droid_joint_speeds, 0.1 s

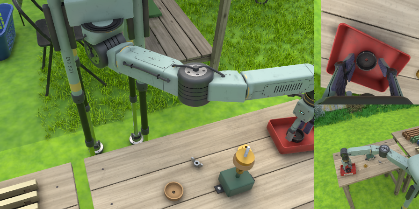R joints -28 98 -94 55 -81 91 -114, 600 554 32, 0 0 -100, 31 -95 0, 62. Torso joints 619. Base. Camera 1067 -59 808, -66 19 -72, 27 96 0

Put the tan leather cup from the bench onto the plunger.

[-0.03, 0.25, 0.12, -0.12, 0.13, 0.26, -0.06, 0.48, 0.000, 0.000, 0.000, 0.00]
